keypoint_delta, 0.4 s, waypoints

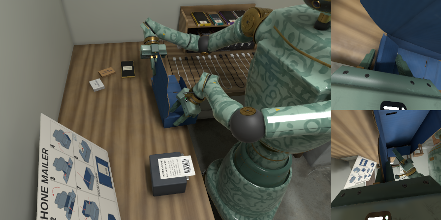R -24 621 836, 15 59 -79, 96 9 25, 3. L 59 719 667, -54 84 -1, -26 -16 95, 59. Base. Camera 766, 2 71 70, 100 -3 0

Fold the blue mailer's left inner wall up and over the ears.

R500499500505502504496501501 L495512517510513437498484484 B500500500
